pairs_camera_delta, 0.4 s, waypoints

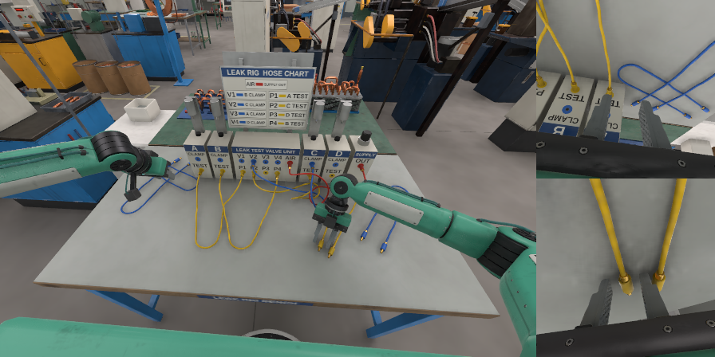R 183 213 668, -24 92 31, 88 34 -33, 35. L -339 -9 648, 4 25 97, -100 -6 6, 35. Base. Camera 1462, 0 -70 -71

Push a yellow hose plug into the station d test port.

R: position x=-1 y=+2 z=+1 rotation rx=+0.0 ry=-0.3 rz=-0.4 grip=-34 | L: position x=+0 y=+0 z=+0 | base forward=+0 left=+0 turn_left=+0.0
